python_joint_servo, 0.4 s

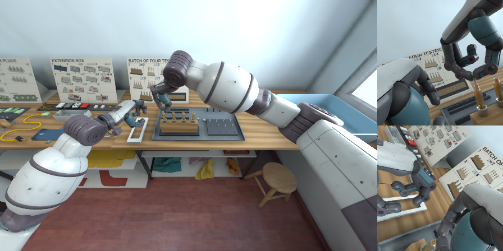R joints 102 24 -69 105 55 -77 36, 722 124 166, 0 1 -100, 77 64 1, 0, tips 24 47 134, 28 66 136, 9 55 84. L joints 39 42 -7 128 37 -51 32, 703 218 134, 45 -39 -80, -85 7 -51, 10, tips 24 -36 133, 26 -80 135, 9 -54 92. Torso joints 392. Base. Head 0 45. Camera 231 0 545, 71 0 -71, 0 -100 0
right.servo_j([1.786, 0.412, -1.201, 1.837, 0.965, -1.336, 0.626])
right.gripper.move(0.000)
right.move_thumb(0.024, 0.047, 0.134)
right.move_index(0.028, 0.066, 0.136)
right.move_middle(0.009, 0.055, 0.084)
left.servo_j([0.676, 0.735, -0.120, 2.232, 0.649, -0.882, 0.556])
left.gripper.move(0.010)
left.move_thumb(0.024, -0.036, 0.133)
left.move_index(0.026, -0.080, 0.135)
left.move_middle(0.009, -0.054, 0.092)
torso.move(0.392)
base.move(0.000, 0.000, 0.000)
head.move(0.000, 0.786)

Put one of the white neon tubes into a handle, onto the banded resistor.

right.servo_j([1.778, 0.413, -1.205, 1.838, 0.955, -1.330, 0.626])
right.move_thumb(0.024, 0.050, 0.132)
right.move_index(0.028, 0.063, 0.135)
right.move_middle(0.009, 0.054, 0.084)
left.move_middle(0.008, -0.054, 0.092)
